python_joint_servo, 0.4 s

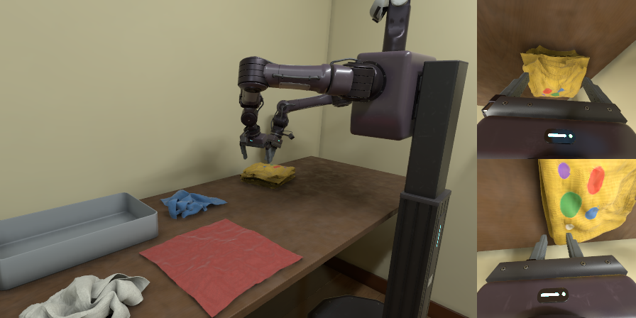R joints 77 13 -91 36 -66 14 102, 649 -88 872, 5 36 -93, -23 91 34, 38. L joints 96 45 -112 95 -51 12 67, 532 136 935, 9 -37 -93, 97 24 0, 110. Torso joints 773. Base. Camera -360 1147 1271, 68 -69 -25, -70 -71 2
right.servo_j([1.343, 0.222, -1.588, 0.636, -1.148, 0.238, 1.774])
right.gripper.move(0.038)
left.servo_j([1.670, 0.778, -1.951, 1.660, -0.898, 0.202, 1.161])
left.gripper.move(0.110)
torso.move(0.773)
base.move(0.000, 0.000, 0.000)

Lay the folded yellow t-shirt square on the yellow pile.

right.servo_j([1.317, 0.189, -1.605, 0.576, -1.121, 0.252, 1.751])
